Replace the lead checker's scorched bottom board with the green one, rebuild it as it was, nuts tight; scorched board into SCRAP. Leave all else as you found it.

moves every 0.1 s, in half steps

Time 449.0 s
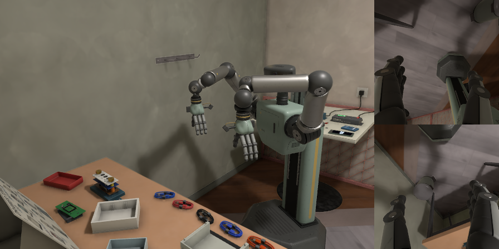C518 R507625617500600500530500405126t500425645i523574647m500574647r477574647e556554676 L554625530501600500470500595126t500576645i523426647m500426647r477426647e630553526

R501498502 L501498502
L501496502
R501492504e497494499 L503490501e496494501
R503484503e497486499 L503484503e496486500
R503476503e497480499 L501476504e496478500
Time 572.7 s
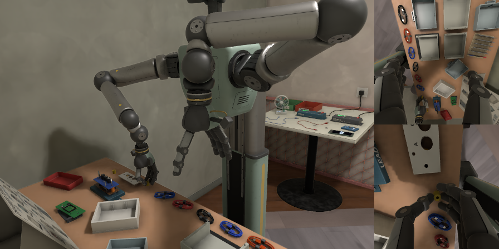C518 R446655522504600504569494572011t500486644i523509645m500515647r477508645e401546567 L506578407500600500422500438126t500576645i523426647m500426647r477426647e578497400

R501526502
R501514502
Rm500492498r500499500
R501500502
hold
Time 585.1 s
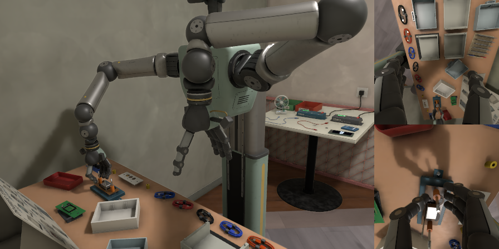C518 R391649525503600504548495588029t500476645i523523646m500522646r477522646e401537583 L506577407500600500422500438126t500576645i523426647m500426647r477426647e578497399

Rt500507500i500494500m500493500r500494500
Rt500510500i500491500m500490500r500491500
Rt500505500i500491500m500495500r500495500
Rt500505500i500496500m500495500r500496500
Rt500501500i500501500m500499500r500501500
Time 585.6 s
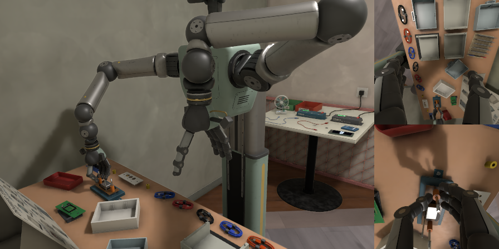C518 R390649525503600504548495588013t500484645i523514646m500514647r477515646e401537583 L506577407500600500422500438126t500576645i523426647m500426647r477426647e578497399

Rt500504499i500500499m500498499r500499500
Rt500506497i500498499m500496498r500498499
R501490502t500507497i500497499r500497499
R501472502t500506498m500495499
R503458501
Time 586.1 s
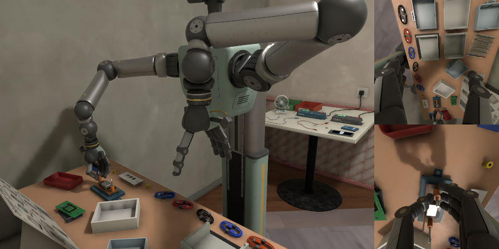C518 R390645526503600504548495588011t500486644i523512645m500514647r477513645e401536584 L506578407500600500422500438126t500576645i523426647m500426647r477426647e578497399

R502454499t500504499
R501452502i500499500m500494498r500499500
R501452502
R501452502t500504499m500493498
R501450502i500499500r500499500
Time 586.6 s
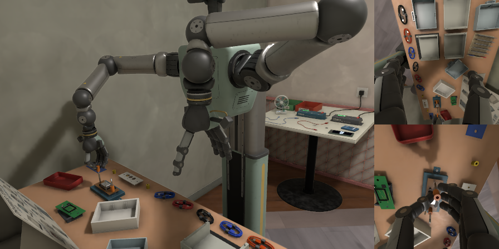C518 R390634526502600504548495588010t500486644i523512645m500514647r477512645e402530587 L506577407500600500422500438126t500576645i523426647m500426647r477426647e578497399

R495452519500506500500
R484462553502514499500t500505498
R475476580502520499500r500499500e518480557
R469490593500526500500e523484566
R472512588500524500500
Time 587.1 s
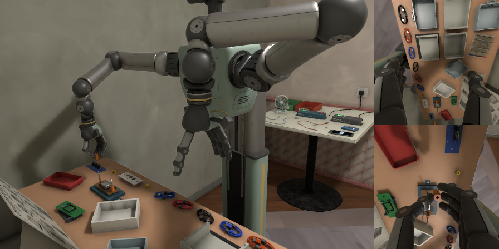C518 R384626543503600504562495578010t500486644i523511645m500514647r477511645e406526601 L506577407500600500422500438126t500576645i523426647m500426647r477426647e578497400

R476540578500520500500
R484568558501516502500
R494586530
R499584509500502500500
R501572502
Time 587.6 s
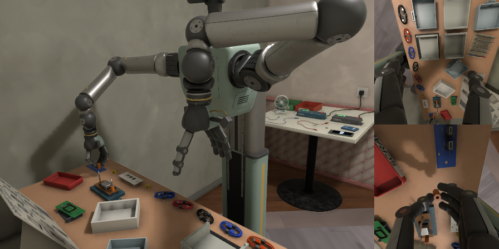C518 R381644553504600504569494572010t500486644i523511645m500514647r477511645e407533606 L506577407500600500422500438126t500576645i523426647m500426647r477426647e578497400

R503558501m500492497
R504546500501500502500
R503532501
R503520501
R502510499
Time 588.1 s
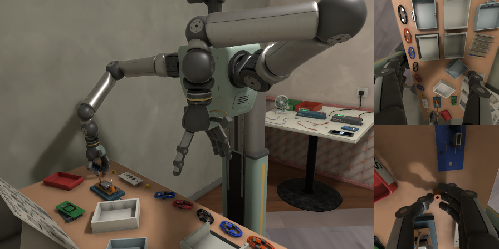C518 R381656553504600504569494572010t500486644i523511645m500514647r477511645e406538601 L506577407500600500422500438126t500576645i523426647m500426647r477426647e578497400

hold
hold
Rt500503499m500494498
Rt500501500m500498500
Rt500499500m500501500
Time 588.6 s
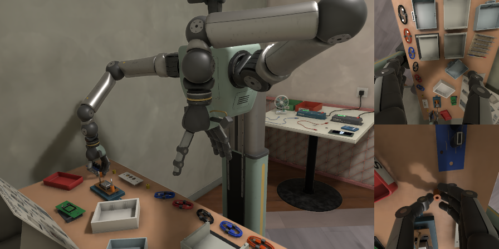C518 R381656553504600504569494572010t500486644i523511645m500514647r477511645e406538601 L506577407500600500422500438126t500576645i523426647m500426647r477426647e578497399

Ri500501500r500501500
Rt500499500i500502500m500501500r500502500
Rt500499500m500501500
Rt500497500i500504500m500503500r500504500
Rt500493500i500508501m500507500r500508501
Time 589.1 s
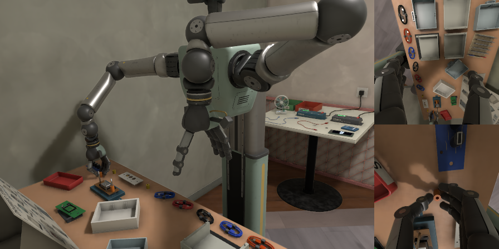C518 R381656553504600504569494572016t500484644i523514645m500517647r477514645e406538601 L506577407500600500422500438126t500576645i523426647m500426647r477426647e578497400

Rt500492500i500509501r500509501
Rr500507501
Ri500504501
Rr500502500
R501496502t500499500m500500499
R503480501i500501500r500501500
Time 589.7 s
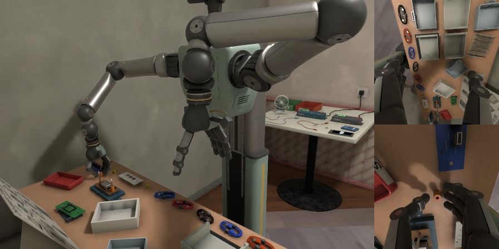C518 R381656553504600504569494572028t500476644i523522647m500523647r477522646e406538601 L506577407500600500422500438126t500576645i523426647m500426647r477426647e578497400

R502460499
R502438499
R502422499
R506408493
R512404482500496500500
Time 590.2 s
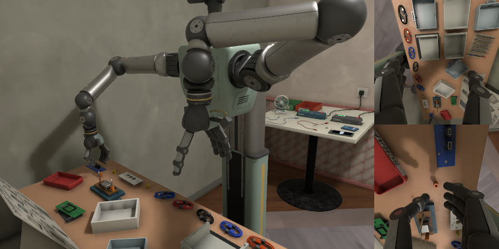C518 R381641553503600504569495572028t500476645i523523647m500522646r477522646e408532607 L506577407500600500422500438126t500576645i523426647m500426647r477426647e578497400

R528426457500492500500
R544454432499488498500e482476460
R553478415501484497500
R556492412502482499500
R559500409500482500500
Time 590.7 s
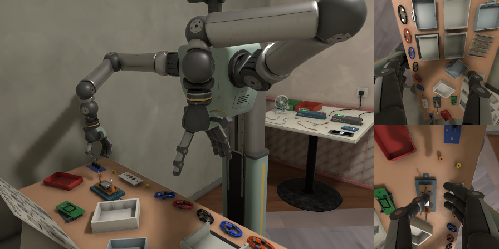C518 R391627537503600505561494579029t500476645i523523647m500522646r477522646e404527597 L506577407500600500422500438126t500576645i523426647m500426647r477426647e578497399

R560500411498484501500
R560498411500484500500e482498408
R559502413500482500500e486496407
R550522425499486498500e491510416
R538542443497490499500e497522431
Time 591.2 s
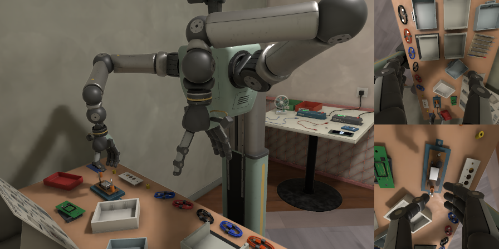C518 R408629511502600505547494588029t500476645i523523647m500522646r477522646e400528573 L506577407500600500422500438126t500576645i523426647m500426647r477426647e578497400

R521552471498494501500
R506550493
R501548504
R500546506
R501544504500500500500
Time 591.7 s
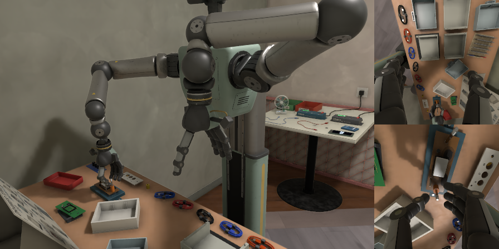C518 R410643507502600505545495589029t500476645i523523647m500522646r477522646e400535566 L506577407500600500422500438126t500576645i523426647m500426647r477426647e578497400

R501540502
R501526502
hold
hold
hold
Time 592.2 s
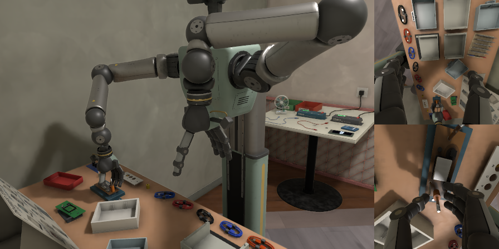C518 R410649507502600505545494589029t500476645i523523647m500522646r477522646e400539565 L506578407500600500422500438126t500576645i523426647m500426647r477426647e578497400

hold
Rt500501500i500498500m500499500r500499500
Rt500504500i500495500m500496500r500496500
Rt500508500i500491500m500492500r500492500
Rt500509500i500495500m500491500r500491500
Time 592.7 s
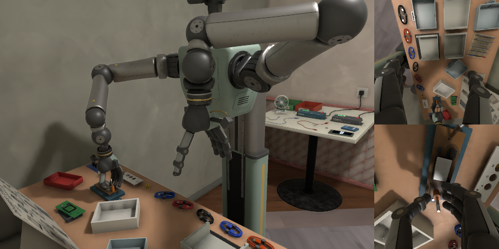C518 R410649507502600505545494589019t500481645i523517647m500518646r477517646e400539565 L506578407500600500422500438126t500576645i523426647m500426647r477426647e578497400

Rt500504500i500495500m500496500r500496500
Rt500504500i500496500m500496500r500496500
Rt500502500i500498500m500499500r500499500
Rt500505498i500497499m500497499r500498499
R501496502t500506498i500497499m500496499r500498499
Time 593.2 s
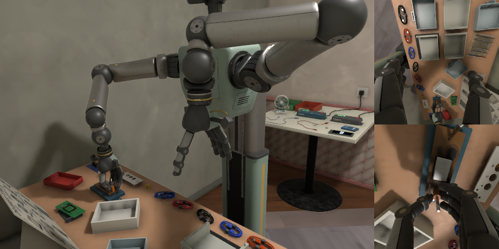C518 R410649507502600505545494589011t500485644i523513646m500514647r477513646e400539565 L506578407500600500422500438126t500576645i523426647m500426647r477426647e578497400

R501480502
R503462501t500505498i500497499m500495498r500498499
R503452501m500494498r500498500
R501448502
R501448502
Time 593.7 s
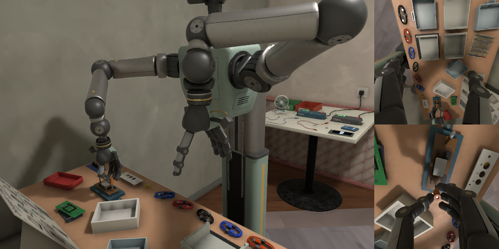C518 R410638507502600505545495589010t500486644i523510645m500515647r477510645e400534568 L506578407500600500422500438126t500576645i523426647m500426647r477426647e578497400

R503448501
R509446501e502466499
R523444500500498500500e502454495
R558460499500496500500e502458484
R593486503499496498500e503482473
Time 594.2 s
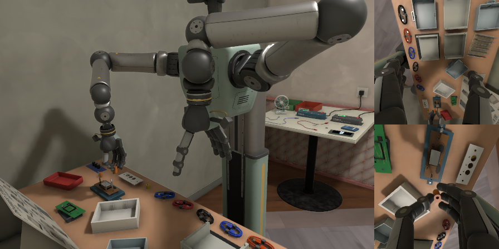C518 R419626507502600505543495590010t500487644i523509645m500515647r477510645e400524568 L506578407500600500422500438126t500576645i523426647m500426647r477426647e578497399

R604508503500496500500
R596530504500496500500
R567564502
R535588502499498498500
R512590504
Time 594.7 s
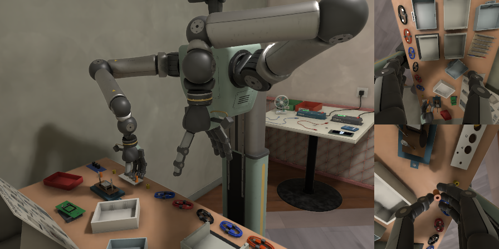C518 R437641507502600505541494591010t500487644i523509645m500515647r477510645e401533557 L506578407500600500422500438126t500576645i523426647m500426647r477426647e578497399

R502580506
R501562504
R501546504
R501532502
R501520502
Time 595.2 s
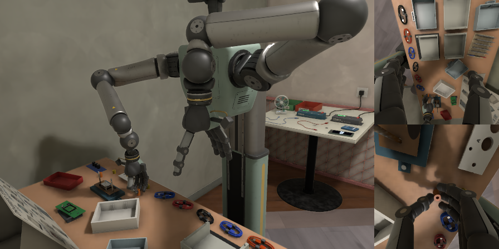C518 R438656507502600505541495591010t500487644i523509645m500515647r477510645e402544555 L506578407500600500422500438126t500576645i523426647m500426647r477426647e578497399

R501508502
hold
Rt500504499m500493498
hold
Rt500503499m500495498
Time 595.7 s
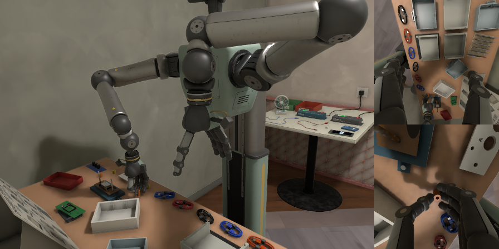C518 R438656507502600505540495591010t500486644i523509645m500514647r477510645e402544555 L506578407500600500422500438126t500576645i523426647m500426647r477426647e578497399

Rt500501500m500498500
Rt500500499m500501500
Rt500499500i500501500r500501500
Ri500502500m500501500r500502500
Rt500499500m500501500
Rt500497500i500504500m500503500r500504500
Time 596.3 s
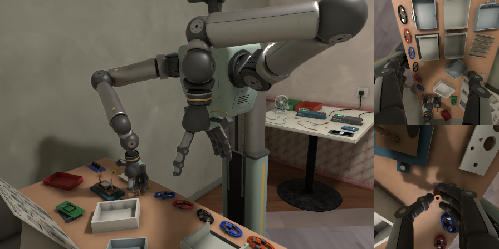C518 R438656507502600505540495591013t500485644i523511645m500516647r477511645e402544555 L506578407500600500422500438126t500576645i523426647m500426647r477426647e578497399

Rt500492500i500509500m500507499r500509500
Rt500489501i500513501m500509500r500512501
Rt500488501i500513501m500509500r500513501
Ri500509501
hold
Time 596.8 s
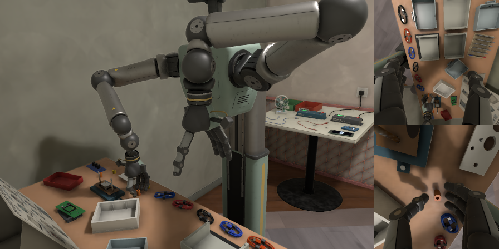C518 R438656507502600505540495591035t500473645i523525646m500526647r477525646e402544555 L506578407500600500422500438126t500576645i523426647m500426647r477426647e578497399

hold
hold
R501496502i500501500
R501480502
R501460502
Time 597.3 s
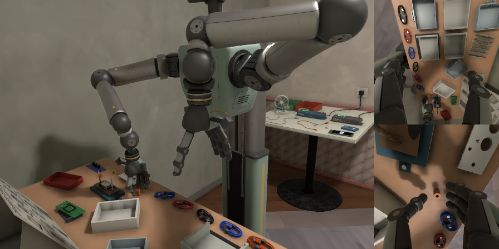C518 R438653507502600505540495591039t500471645i523527646m500527647r477527646e402543556 L506578407500600500422500438126t500576645i523426647m500426647r477426647e578497399

R500440500
R499424503
R493408503
R482404505502504499500
R453426512502514499500
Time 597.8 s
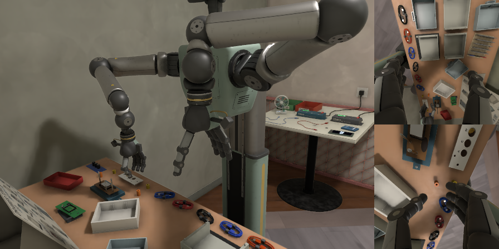C518 R434631508502600505543495590039t500471645i523527646m500527647r477527646e400531561 L506578407500600500422500438126t500576645i523426647m500426647r477426647e578497399

R422454521500522500500
R405478526500524500500
R397494529500526500500
R399504528500528500500
R403510527501526502500
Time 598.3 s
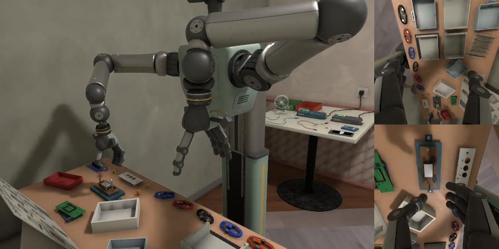C518 R411628514504600504562495579039t500471645i523527646m500527647r477527646e400527577 L506577407500600500422500438126t500576645i523426647m500426647r477426647e578497399

R433532520501518502500e501510508
R461552511501510502500
R484556504
R498552501
R503548503
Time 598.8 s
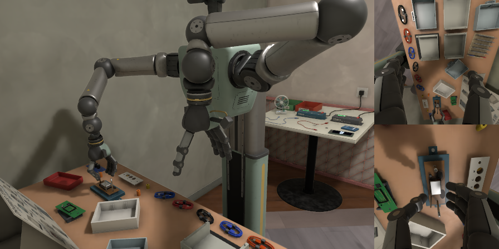C518 R400641516504600504568494573039t500471645i523527646m500527647r477527646e400532577 L506577407500600500422500438126t500576645i523426647m500426647r477426647e578497400

R501546504
R503546501
R503540501
R503524501
R501506502
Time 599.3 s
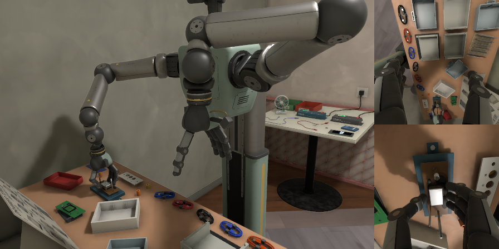C518 R400651516504600504568494573039t500471645i523527646m500527647r477527646e400539575 L506578407500600500422500438126t500576645i523426647m500426647r477426647e578497400

hold
hold
Li500498499r500498499
Li500491496r500491496
Li500483491r500483491
Li500481489r500481489
